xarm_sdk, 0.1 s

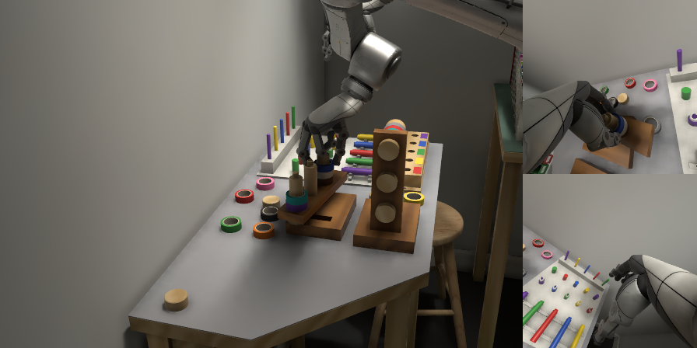R 546 -293 245, 0 0 -100, 100 0 0, 104, tips 9 -10 133, 25 112 135, 7 113 135, -11 113 131. L 549 21 97, 0 -1 -100, -82 -57 1, 35, tips 14 -24 134, 26 -75 136, 7 -75 135, -11 -46 60. Base. Camera 317 1044 558, 31 -85 -42, -95 -32 -5
right.set_servo_cartesian([546.4, -293.4, 245.0, -179.9, -0.1, 90.0])
right.set_gripper_position(850)
right.move_thumb(8.8, -10.0, 133.1)
right.move_index(24.9, 112.2, 134.9)
right.move_middle(6.5, 112.7, 135.3)
right.move_ring(-11.4, 113.1, 131.3)
left.set_servo_cartesian([549.0, 21.0, 97.1, 179.4, -0.4, -55.1])
left.set_gripper_position(285)
left.move_thumb(14.2, -24.1, 134.1)
left.move_index(26.1, -75.1, 135.7)
left.move_middle(6.5, -74.9, 135.5)
left.move_ring(-10.7, -46.3, 60.4)
base.move(0.0, 0.0, 0.0)

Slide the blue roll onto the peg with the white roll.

right.set_servo_cartesian([546.6, -293.3, 244.9, -179.9, -0.1, 90.0])
left.set_servo_cartesian([548.8, 21.6, 103.8, 179.4, -0.4, -55.1])
left.set_gripper_position(291)
left.move_thumb(14.3, -23.3, 134.1)
left.move_index(26.2, -75.6, 135.2)
left.move_middle(6.5, -75.9, 135.4)
left.move_ring(-10.6, -45.5, 60.9)
base.move(0.1, -0.1, 0.0)
